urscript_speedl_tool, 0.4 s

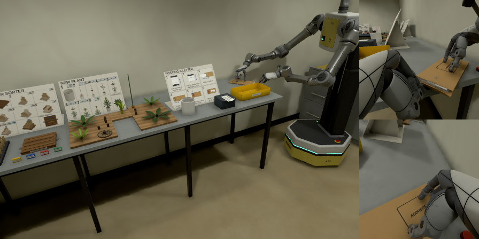R 545 745 2135, 3 93 -37, -100 1 -5, 37, tips 13 14 134, 16 89 135, 7 47 80, -11 43 71. L 700 739 2048, -46 76 47, 88 30 38, 0, tips 22 -48 87, 19 -49 134, 7 -47 80, -11 -43 71. Base. Camera 1530, -2 47 88, 100 5 0

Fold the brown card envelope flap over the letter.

speedl(in_tool([0.000, 0.000, 0.000, 0.00, 0.00, 0.00]), a=5) # right
rq_move(155) # right
set_thumb([0.000, -0.003, 0.000]) # right
set_index([0.000, 0.000, 0.000]) # right
set_middle([0.000, 0.000, 0.000]) # right
set_ring([0.000, 0.000, 0.000]) # right
speedl(in_tool([0.018, -0.099, 0.002, 0.01, -0.09, 0.47]), a=5) # left
rq_move(255) # left
set_thumb([0.000, 0.000, 0.000]) # left
set_index([-0.002, -0.012, 0.001]) # left
set_middle([0.000, 0.000, 0.000]) # left
set_ring([0.000, 0.000, 0.000]) # left
set_base([0.000, 0.000, 0.000])
